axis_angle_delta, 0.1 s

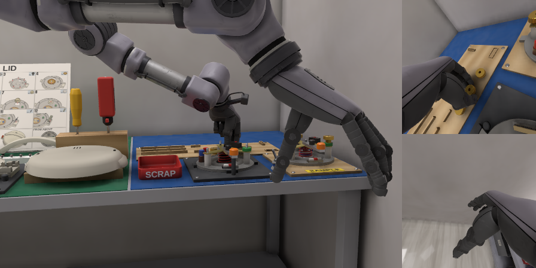R 622 -8 113, 0 0 -100, 100 0 0, 96, tips 15 -12 123, 26 105 124, 5 106 125, -16 106 122, -40 102 103. L 357 603 14, 0 0 -100, -6 -100 0, 22, tips 15 -26 124, 22 -63 125, 5 -63 125, -12 -43 56, -28 -40 50. Base. Camera 627 -523 253, -30 94 -17, 95 30 -1

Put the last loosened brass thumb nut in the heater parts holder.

right position: 0.0 0.0 0.0
left position: 0.0 0.0 0.0; gripper: 2.8; thumb: 0.0 0.3 0.0; index: 0.0 -0.3 0.0; middle: 0.0 -0.3 0.0; ring: 0.0 0.0 0.0; little: 0.0 0.0 0.0
